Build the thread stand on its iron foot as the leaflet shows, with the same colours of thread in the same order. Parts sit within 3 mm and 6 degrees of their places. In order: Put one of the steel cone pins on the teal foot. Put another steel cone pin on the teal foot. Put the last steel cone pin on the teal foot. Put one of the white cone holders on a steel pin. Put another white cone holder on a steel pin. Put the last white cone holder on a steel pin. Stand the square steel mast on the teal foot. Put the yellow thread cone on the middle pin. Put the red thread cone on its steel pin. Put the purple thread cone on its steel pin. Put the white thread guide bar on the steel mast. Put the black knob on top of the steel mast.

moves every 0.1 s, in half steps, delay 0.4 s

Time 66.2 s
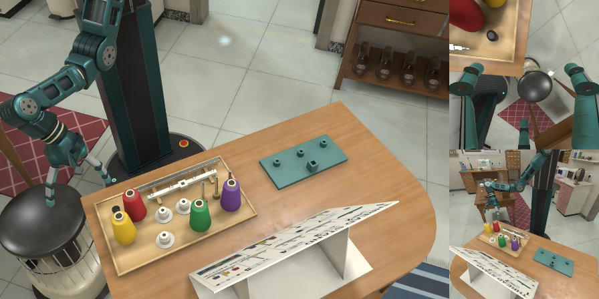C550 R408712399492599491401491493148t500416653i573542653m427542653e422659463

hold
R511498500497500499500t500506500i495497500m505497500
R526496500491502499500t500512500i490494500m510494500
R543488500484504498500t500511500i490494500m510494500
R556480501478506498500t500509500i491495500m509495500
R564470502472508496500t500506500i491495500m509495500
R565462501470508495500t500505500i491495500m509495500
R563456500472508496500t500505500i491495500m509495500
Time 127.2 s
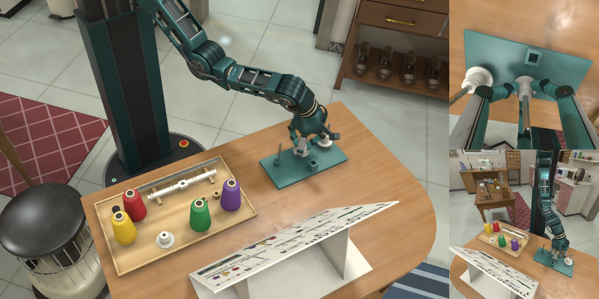C550 R566725438501600498401500484025t500481652i519511652m482510652e494675475

Rt500493500i505503500m492505500
hold
Rm499501500
Rt500499500m501500501
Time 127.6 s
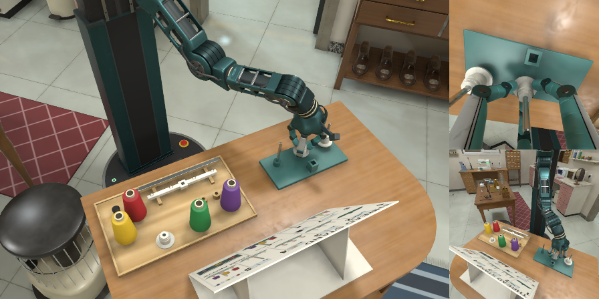C550 R566726438501600498401500484032t500476652i522513652m480512652e494675475

R500488500
R500466500
R500440500499500498500t500499500m499500500
R501416502494502496500
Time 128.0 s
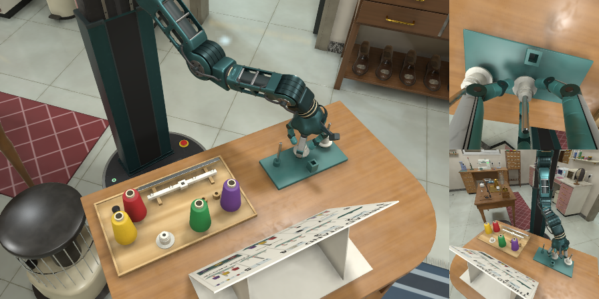C550 R566726438501600498401500484043t500471652i526515652m473515652e494675475

R498402501488506492500
R493400499479508487500
R483408490473510483500
R469418476473510481500
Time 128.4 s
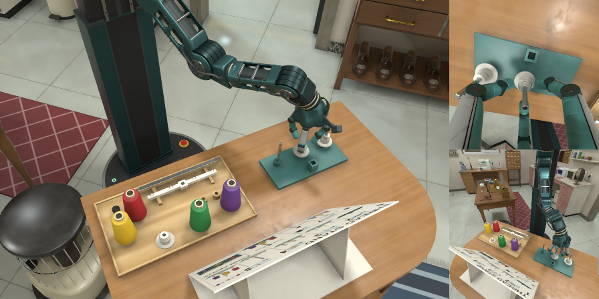C550 R566716438502600497401501484043t500470652i526515652m474515653e495674474

R454430461473512483500
R440444449473514483500
R430458440473514483500
R424470436473516483500
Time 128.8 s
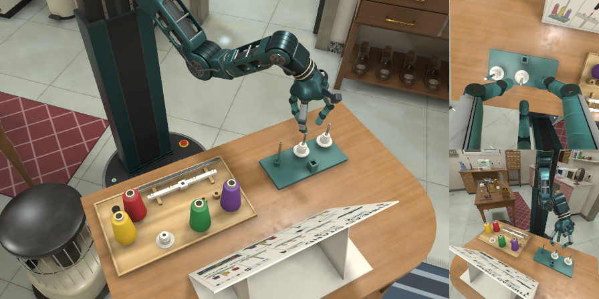C550 R564695436513597480401511490044t500470652i526515652m473515653e494676477

R421482433476516484500
R416490433479516485500
R416498433484516487500
R417504435489518489500
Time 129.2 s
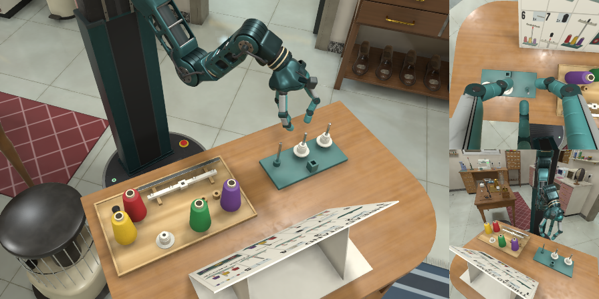C550 R550683424523588459403524496044t500470652i526515652m473515653e486682477

R415510435494518492500
R416516437500516494500
R416520437505516496500
R416524437510518498500
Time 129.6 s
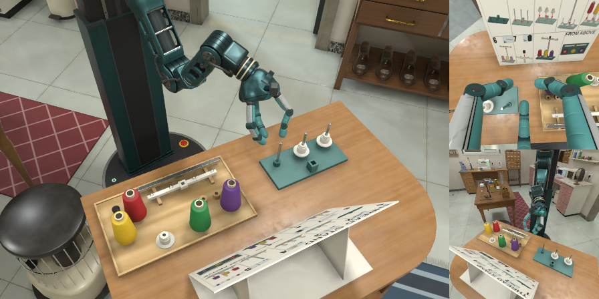C550 R532681409526579444406534504044t500470652i526515652m473515653e473689477

R417528439515516500500
R416532442520516502500
R418536443524516505500
R418540443528514506500
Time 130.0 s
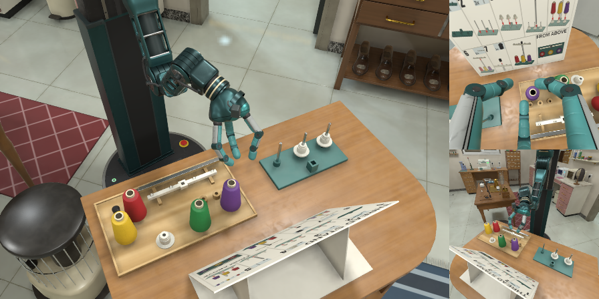C550 R513684395523578442409539516044t500470652i526515652m473515653e463691475

R422546446531514507500
R423550449532514509500
R430556455533512508500
R435562458533512508500
